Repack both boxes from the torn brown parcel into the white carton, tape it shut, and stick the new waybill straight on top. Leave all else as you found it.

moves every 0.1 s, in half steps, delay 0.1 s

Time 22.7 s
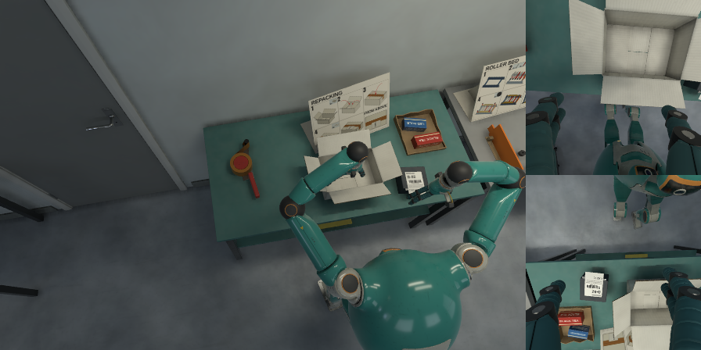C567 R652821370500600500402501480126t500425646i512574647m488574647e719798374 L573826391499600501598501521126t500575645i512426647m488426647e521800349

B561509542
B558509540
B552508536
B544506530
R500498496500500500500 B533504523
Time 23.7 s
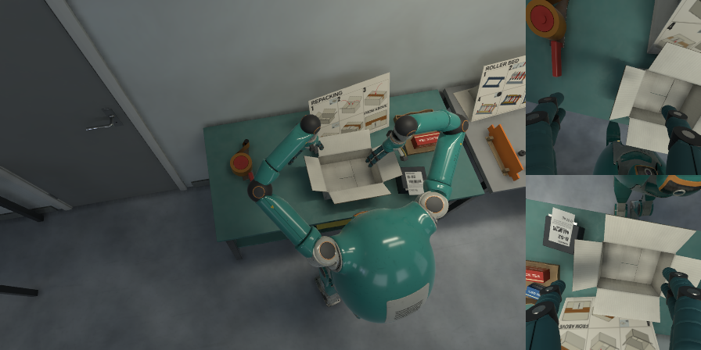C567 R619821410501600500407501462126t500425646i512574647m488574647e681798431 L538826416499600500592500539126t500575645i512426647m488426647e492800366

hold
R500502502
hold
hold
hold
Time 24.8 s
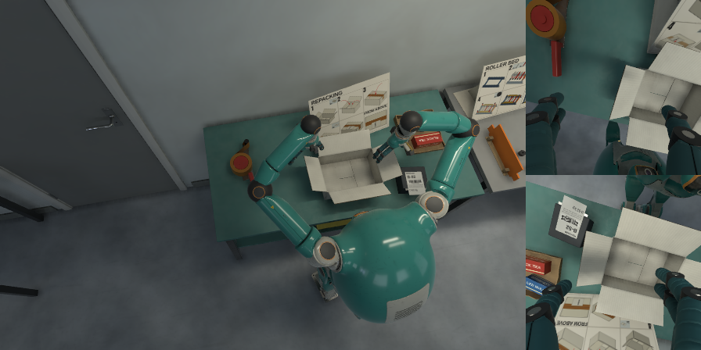C567 R627825418501600500413500450110t500436646i512563647m488563647e694799425 L538826416499600501592500539126t500575645i512426647m488426647e492800366

R569532575500466500500t500506500i500489500m500489500e565524463
R569530575500466500500t500506500i500488500m500488500
R569530575502464500500t500507500i500489500m500489500
R569532575502464500500t500507500i500496500m500496500
R569532575502466500500t500508500i500496500m500496500
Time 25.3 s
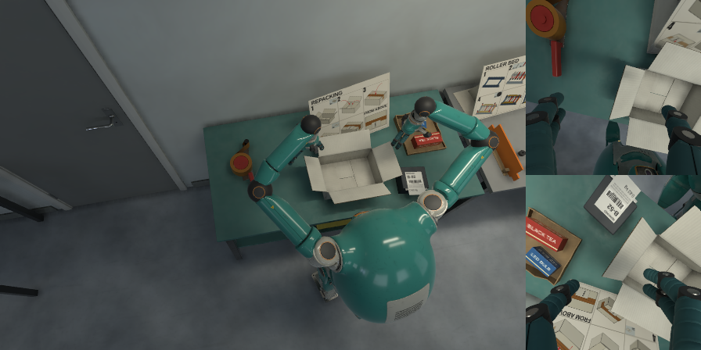C567 R646834439500600499433500425084t500446646i512547647m488547647e711804415 L538826416499600501592500539126t500575645i512426647m488426647e492800366

R569532575502466500500t500508500
R569532575502464500500t500502500i500494500m500494500
R569532575502464500500i500499500m500499500
R569532575504466500500i500499500m500499500
R567536575504468500500t500510499i500494499m500494499
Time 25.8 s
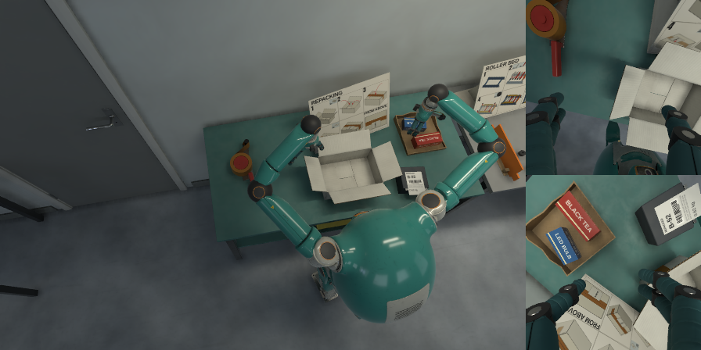C567 R665843459500600499461499408071t500453646i512541647m488541647e716807410 L538826416499600501592500539126t500575645i512426647m488426647e492800366

R565540573502470498500t500503500i500501500m500501500
R561552569502474498500t500505500i500498500m500498500
R557562565502480500500t500498500i500504500m500504500e492514514
R551572559502486500500e490518518
R541574551502492500500
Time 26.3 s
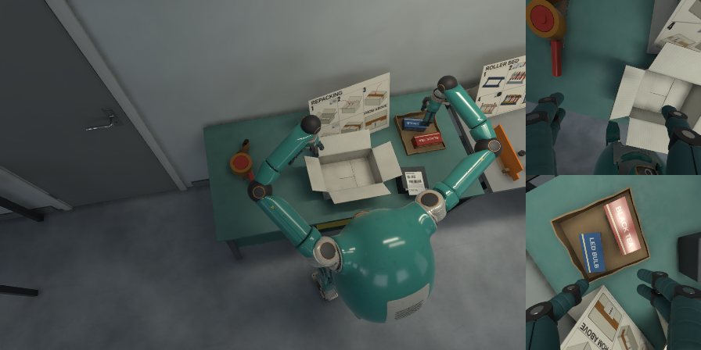C567 R683856478500600499485499401065t500458646i512540647m488540647e715811412 L538826416499600501592500539126t500575645i512426647m488426647e492800366

R529564536502496500500
R518544524
R508522512
hold
R498500500
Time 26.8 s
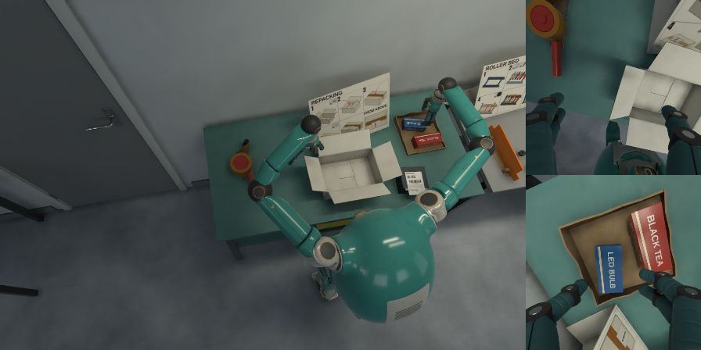C567 R691870487500600500489500401069t500456646i512542646m488542646e713816416 L538826416499600501592500539126t500575645i512426647m488426647e493800366

hold
R498504500
R496526504
R492548510
R490562512
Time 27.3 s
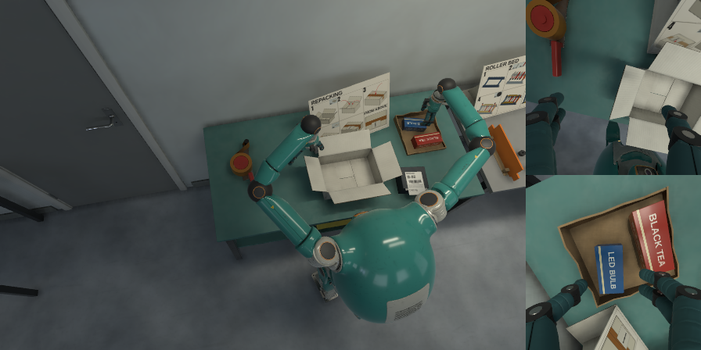C567 R691872487500600500489500401069t500456646i512542646m488542646e713816416 L538826416499600501592500539126t500575645i512426647m488426647e493800366

R490566512
R494562508
R498552504
R498544502
R500538500
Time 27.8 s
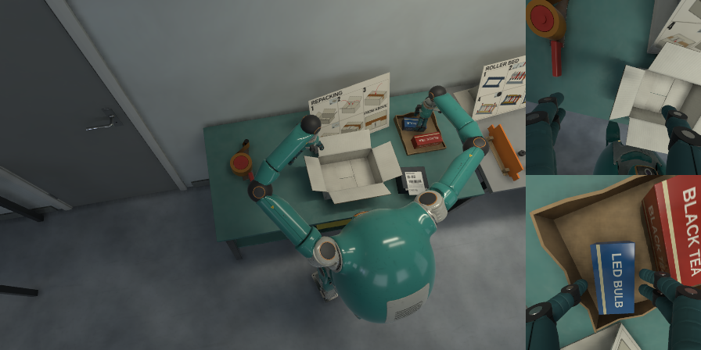C567 R689889490500600500490500401069t500456646i512542646m488542646e711823419 L538826416499600501592500539126t500575645i512426647m488426647e492800366

R500522500
hold
R500500500
hold
Rt500504500i500496500m500496500
Rt500505500i500495500m500495500
Rt500505500i500495500m500495500
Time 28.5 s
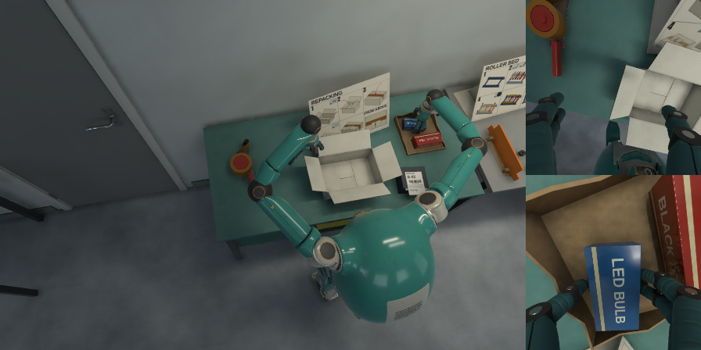C567 R689894490500600500490500401068t500457646i512542646m488542646e711825419 L538826416499600501592500539126t500575645i512426647m488426647e493800366

Rt500505500i500495500m500495500
Rt500505500i500495500m500495500
Rt500505500i500495500m500495500
Rt500505500i500495500m500495500
Rt500502500i500499500m500499500
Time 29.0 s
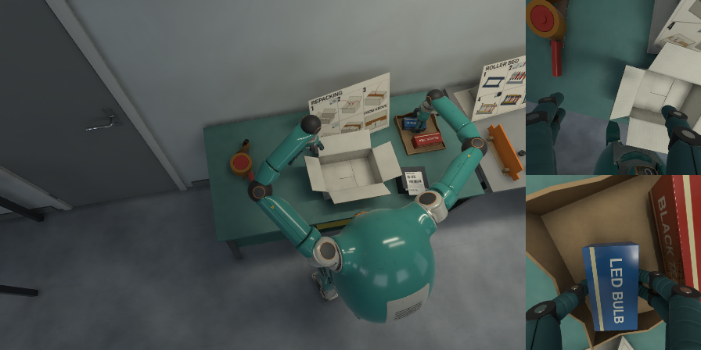C567 R689894490500600500490500401053t500464646i512535647m488535647e711825419 L538826416499600501592500539126t500575645i512426647m488426647e493800366

Rt500507498i500495499m500495499
Rt500512497i500491498m500491498
Rt500514497i500490498m500490498
Rt500514497i500489498m500489498
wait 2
R500472500
R498442498
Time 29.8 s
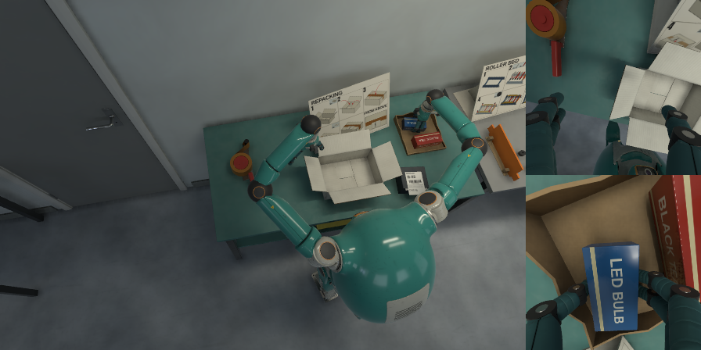C567 R689894490500600500490500401051t500466645i512534646m488534646e711825419 L538826416499600501592500539126t500575645i512426647m488426647e493800366

R494420496
R488412492
R480408486
R472406480e498468496
R466408473498504500500e496470498
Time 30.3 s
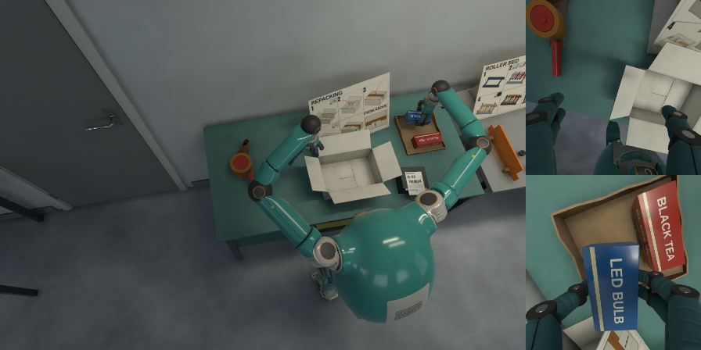C567 R686873488500600500490500401050t500466645i512534646m488534646e712818418 L538826416499600500592500539126t500575645i512426647m488426647e493800366

R456414469498506500500e494472498
R445430461500512500500e496476498
R431448453498518500500
R423466447498526500500
R417484443498530500500
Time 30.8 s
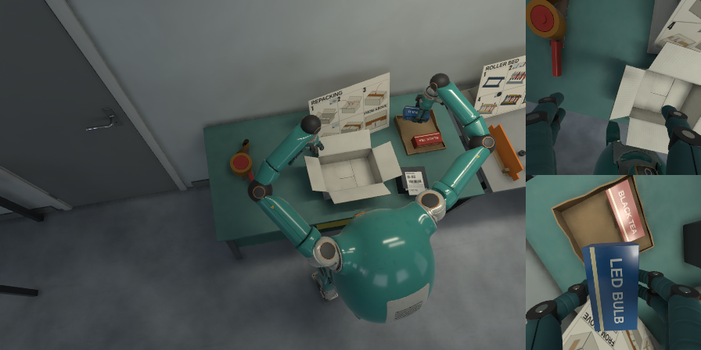C567 R672852479500600500480500402050t500466645i512534646m488534646e711811417 L538826416499600500592501539126t500575645i512426647m488426647e493800366

R415494443498532500500
R415500443498532502500
R415502443498532502500
R417500443498534500500
R415500443498534500500
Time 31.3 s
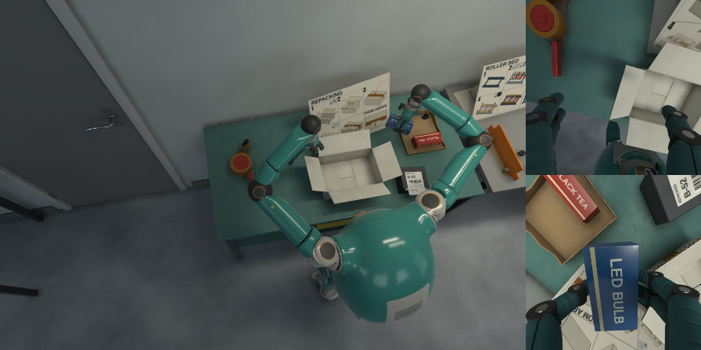C567 R649851463500600500453500412050t500466645i512534646m488534646e707811420 L538826416499600500592501539126t500575645i512426647m488426647e493800366

R415500443498534502500e464496525
R415502443498534502500
R415500441498534500500
R415502441498534500500
R417500443500532500500
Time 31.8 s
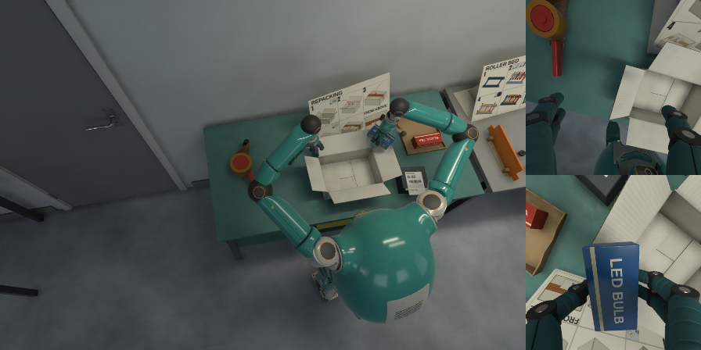C567 R626851447500600500427500431050t500466645i512534646m488534646e695811428 L538826416499600500592501539126t500575645i512426647m488426647e493800366

R417500443500532500500
R415500443498534502500e426490527
R415502443498534502500
R415500443500534500500
R417500443500532500500
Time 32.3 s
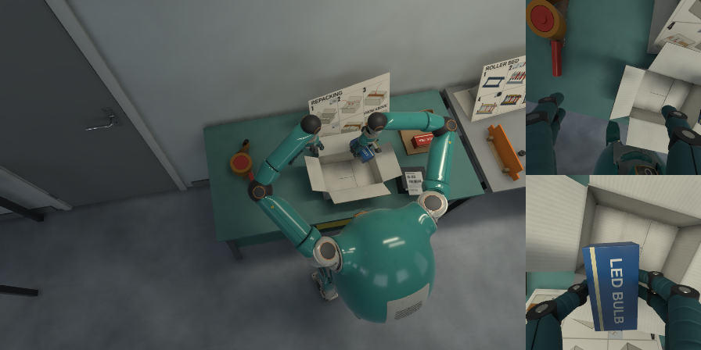C567 R602851431500600500410500457050t500466645i512534646m488534646e675810436 L538826416499600501592500539126t500575645i512426647m488426647e493800366

R421500447498530502500
R437500457498526502500
R456500469500518500500
R476500484500510500500
hold
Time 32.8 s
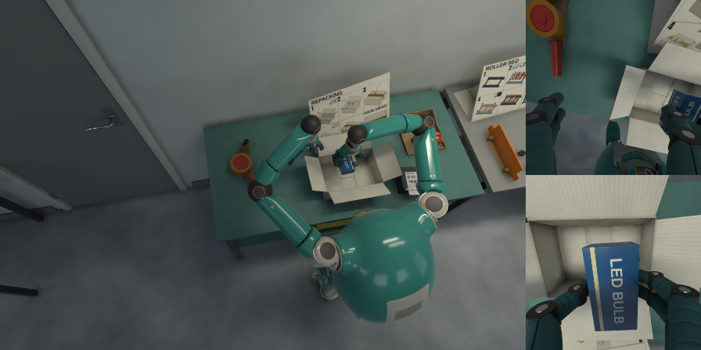C567 R584851418501600500402501481050t500466645i512534646m488534646e654808437 L538826416499600500592501539126t500575645i512426647m488426647e493800366

R500500500500500502500
hold
R502504502
R502524500e506508502
R504550498500502500500e508518504
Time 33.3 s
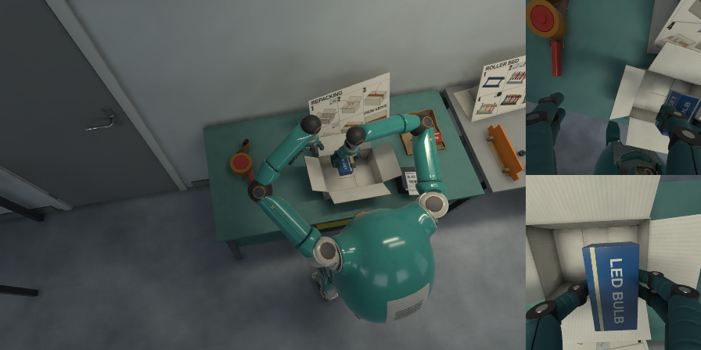C567 R583852418500600500402500483050t500466645i512534646m488534646e653808438 L538826416499600501592500539126t500575645i512426647m488426647e493800366

R504572498
R504586500500502500500
R502592500500502500500
R500592500
R500586500
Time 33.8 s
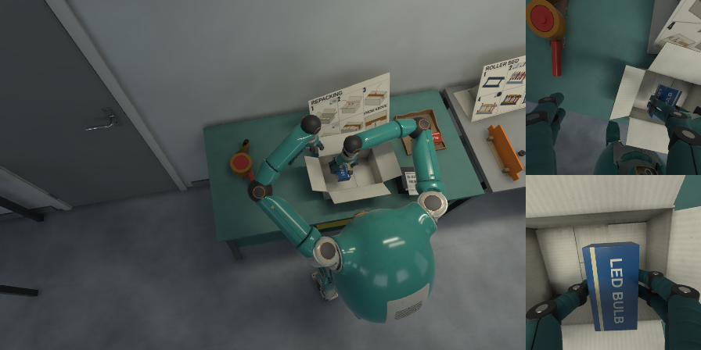C567 R584871417500600500401500484050t500466645i512534646m488534646e655818439 L538826416499600501592500539126t500575645i512426647m488426647e493800366

R500578500
R500560500e498528500
R500540500
R500528500
R500526500
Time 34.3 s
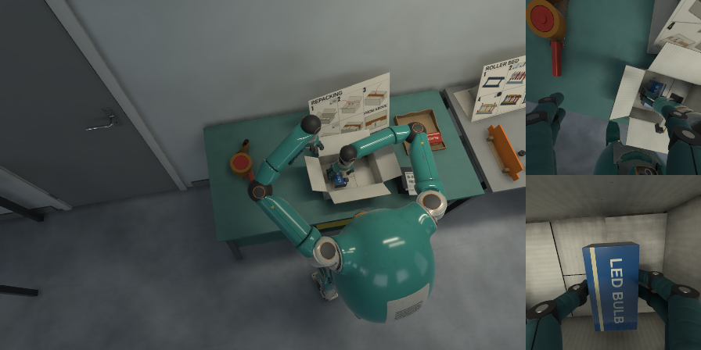C567 R584890417500600500401500484050t500466645i512534646m488534646e655828440 L538826416499600501592500539126t500575645i512426647m488426647e493800366

R500516500
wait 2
Rt500510498i500492499m500492499
Rt500503500i500497500m500497500
Rt500499500i500501500m500501500
Rt500498500i500502500m500502500
Rt500497500i500503500m500503500
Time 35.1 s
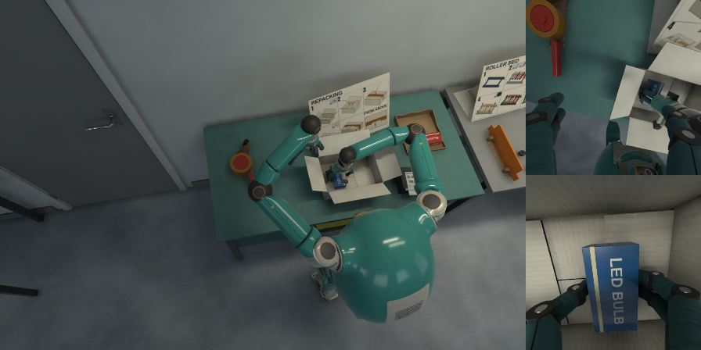C567 R584893417500600500401500484053t500465645i512535646m488535646e655830440 L538826416499600501592500539126t500575645i512426647m488426647e492800366

Rt500496500i500504500m500504500
Rt500493500i500507500m500507500
Ri500505500m500505500
hold
hold
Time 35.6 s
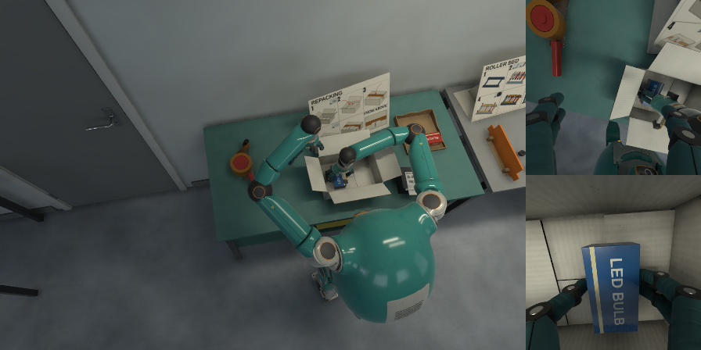C567 R584894417500600500401500484067t500457645i512541646m488542646e655830440 L538826416499600501592500539126t500575645i512426647m488426647e492800366

Ri500501500
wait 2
R500470500
R500438500
R500414500
R500402498
R502398500e498438494
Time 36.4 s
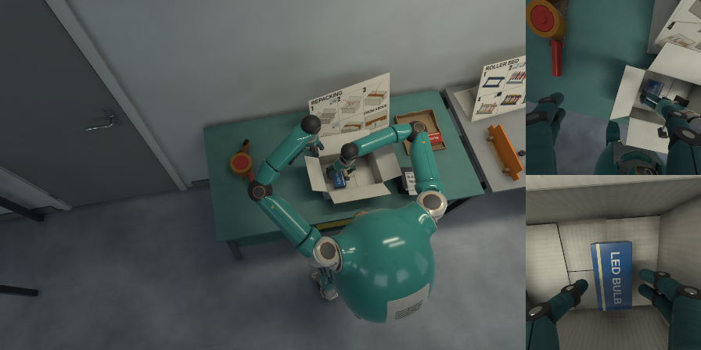C567 R584882417500600500401500484068t500457645i512542646m488542646e655824440 L538826416499600501592500539126t500575645i512426647m488426647e492800366

R506398502498498500500
R520400508500492500500
R538410513500484498500
R558436523500474498500
R576462531500468500500
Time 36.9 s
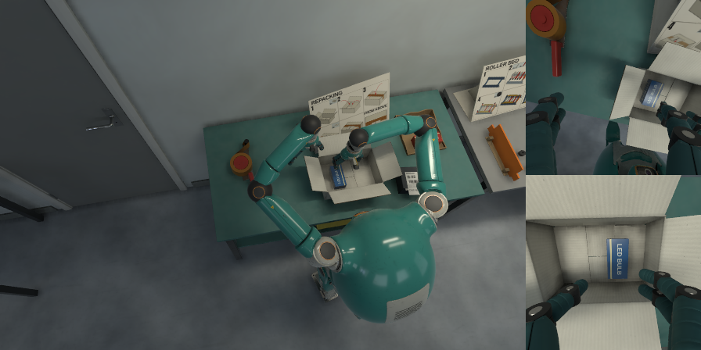C567 R588855419500600500402500478068t500457645i512542646m488542646e659809438 L538826416499600501592500539126t500575645i512426647m488426647e492800366

R583484535500466500500
R583496535500464500500e590504481
R583502535500464498500
R583502535502464498500
R583502533502462500500
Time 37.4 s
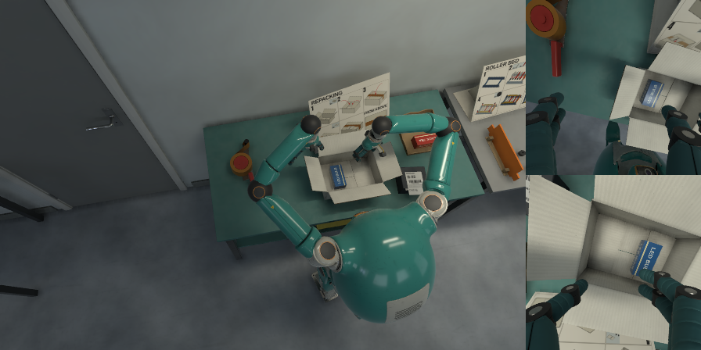C567 R610850428500600500414499448068t500457645i512542646m488542646e683810434 L538826416499600501592500539126t500575645i512426647m488426647e492800366

R583502533500464500500
R583502535500464498500
R583502535502464498500
R581502535502464500500e565486447
R581502535500464500500
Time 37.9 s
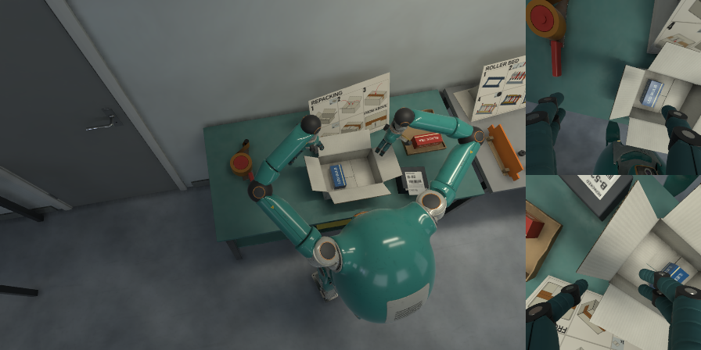C567 R633850438500600500437500422068t500457645i512542646m488542646e704811423 L538826416499600501592500539126t500575645i512426647m488426647e492800366

R583502535500462498500
R583502533502462498500
R583502535502464500500
R583502535502464500500
R583502535502464500500
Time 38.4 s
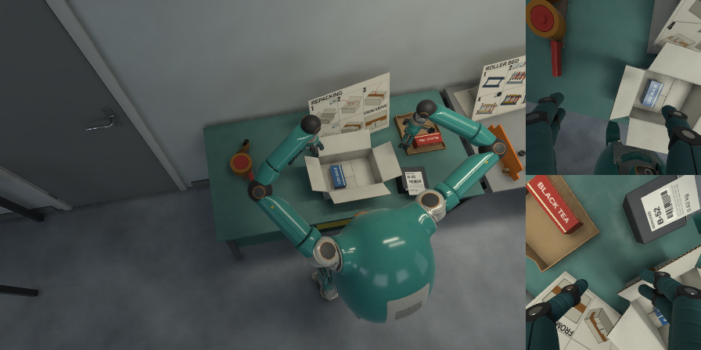C567 R656851447500600500467500406068t500457645i512542646m488542646e718807408 L538826416499600501592500539126t500575645i512426647m488426647e492800366

R583502533500462498500
R585506535500462498500
R587512537502464498500
R587526537502470500500
R583542535502474500500
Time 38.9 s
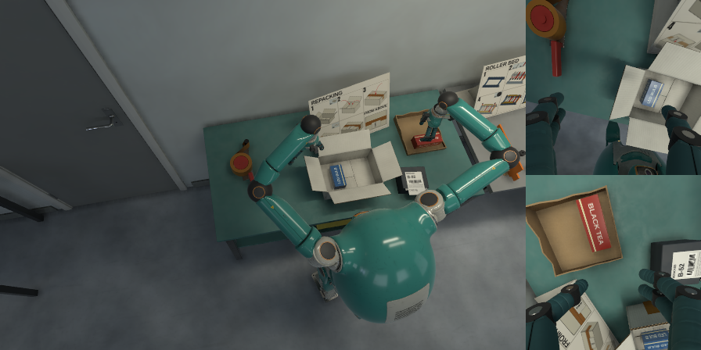C567 R680852457500600499501499400068t500457645i512542646m488542646e724803397 L538826416499600501592500539126t500575645i512426647m488426647e492800366

R575558533502482498500
R566566529502488498500
R548558519
R530542512
R514522506
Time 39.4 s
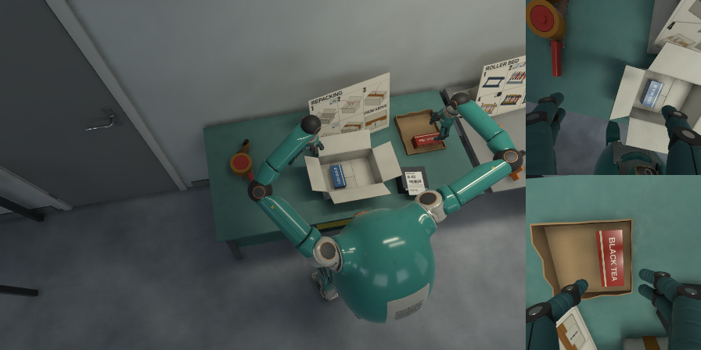C567 R699867465500600500516500401068t500457645i512542646m488542646e725803395 L538826416499600501592500539126t500575645i512426647m488426647e492800366

hold
hold
hold
hold
R498526500
R498550502
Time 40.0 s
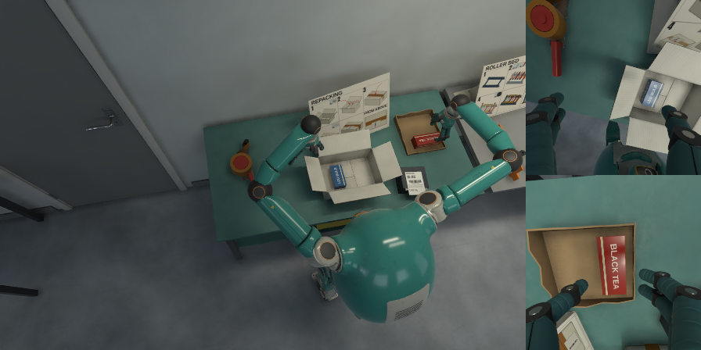C567 R701870465500600500516500401068t500457645i512542646m488542646e725803395 L538826416499600501592500539126t500575645i512426647m488426647e492800366

R498562502
R498562502
R500558500
R500552500
R500542500
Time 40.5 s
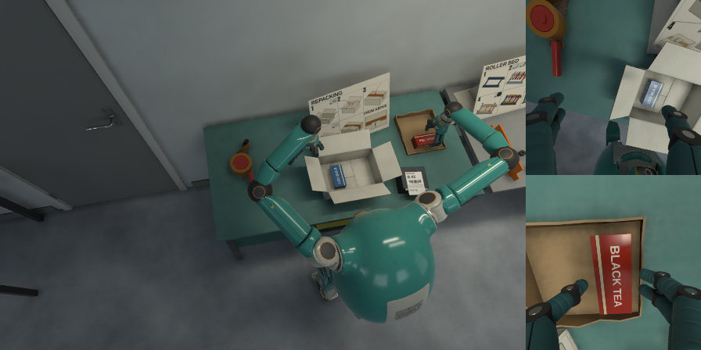C567 R700885466500600500516500401068t500457645i512542646m488542646e725806398 L538826416499600501592500539126t500575645i512426647m488426647e492800366

R500534500
R500520500
hold
R500500500
hold
Rt500504500i500496500m500496500
Rt500505500i500495500m500495500
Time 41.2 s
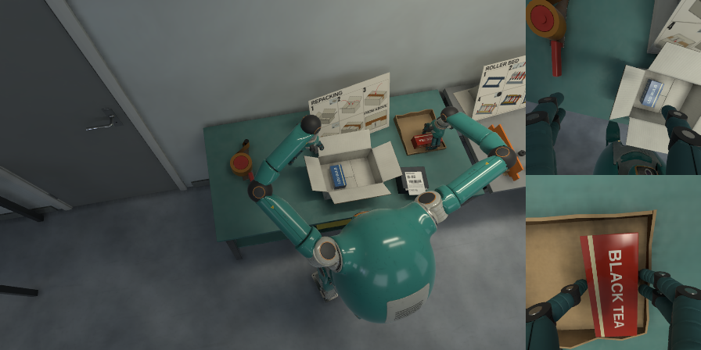C567 R700893466500600500516500401068t500457645i512542646m488542646e724808400 L538826416499600501592500539126t500575645i512426647m488426647e492800366

Rt500505500i500495500m500495500
Rt500505500i500495500m500495500
Rt500505500i500495500m500495500
Rt500505500i500495500m500495500
Rt500505500i500495500m500495500
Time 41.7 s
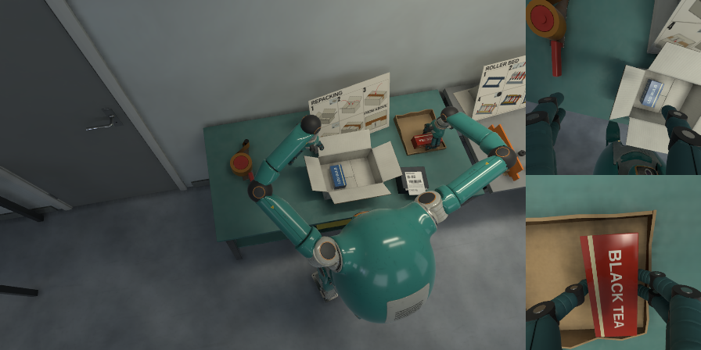C567 R700893466500600500516500401055t500464645i512536646m488535646e724808400 L538826416499600501592500539126t500575645i512426647m488426647e492800366

Rt500501500i500499500m500500501
Rt500505499i500497500m500496500
Rt500511498i500493499m500492499
Rt500514497i500490498m500489498
hold
Rt500514497i500489498m500488498
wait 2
R500472500
R500442498
R494418496
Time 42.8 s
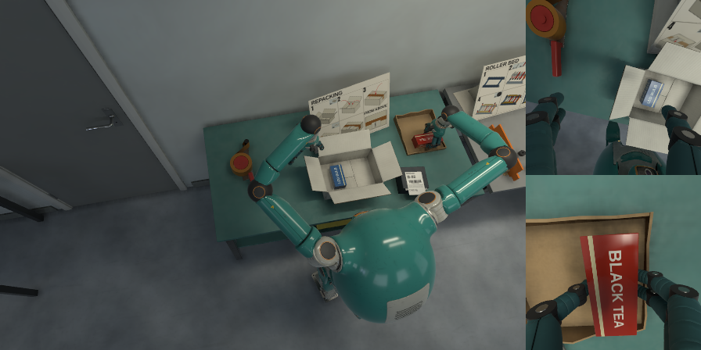C567 R700889466500600500516500401050t500466645i512533646m488533647e724807399 L538826416499600500592501539126t500575645i512426647m488426647e492800366

R486408492
R476404488
R468404486
R460406481498504500500e502498494
R450414475498510500500e500504502
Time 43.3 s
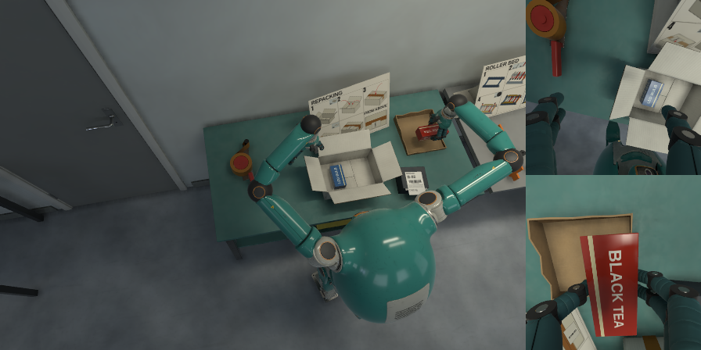C567 R694864463500600500516500401050t500466645i512533646m488533647e725802395 L538826416499600500592501539126t500575645i512426647m488426647e492800366

R438430469500518500500
R429448465498528502500
R427468465498534502500
R431484467498536500500
R435494467498536500500
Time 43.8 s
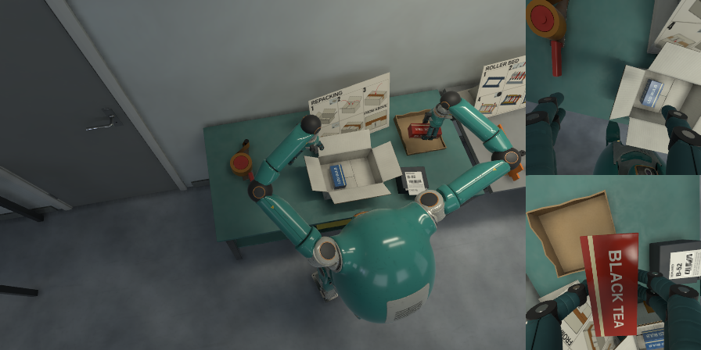C567 R677849454500600500492500400050t500466645i512533646m488533647e724803397 L538826416499600500592501539126t500575645i512426647m488426647e493800366

R436498469500536502500
R436500469500536502500
R434500469498536500500
R436500469498536500500
R436500471498536502500
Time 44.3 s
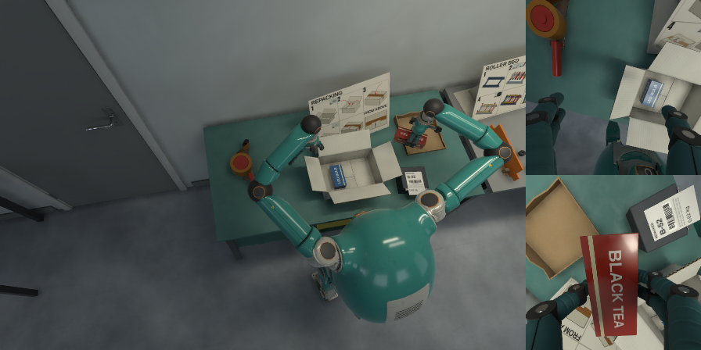C567 R659849446501600500459500409050t500466645i512533646m488533647e720806404 L538826416499600500592501539126t500575645i512426647m488426647e493800366

R436500469498536502500e471506538
R436498469500536500500
R436498469500536500500
R436502469498536500500
R436500469498538500500
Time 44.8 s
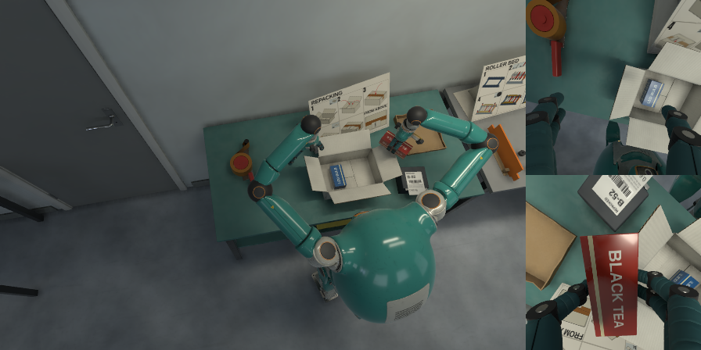C567 R641849437500600500431500427050t500466645i512533646m488533647e712808415 L538826416499600500592501539126t500575645i512426647m488426647e493800366

R436500469500538502500
R436500469500536502500
R436498469498536500500
R436498469498536500500e441492533
R436500471500536500500
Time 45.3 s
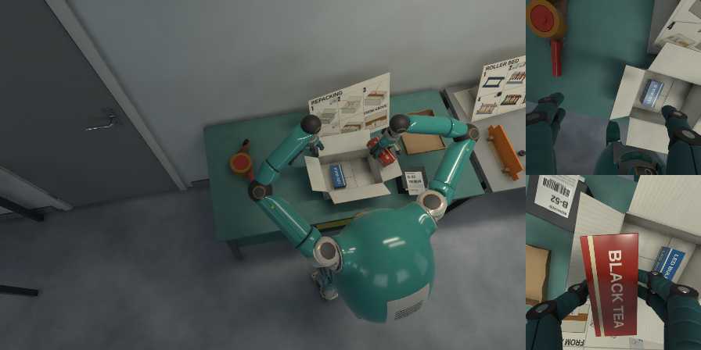C567 R624850429501600500411500455050t500466645i512533646m488533647e697811427 L538826416499600500592501539126t500575645i512426647m488426647e493800366

R438498471500534502500
R442498471498532502500
R456500477498526500500
R472500486500518500500
R486498494
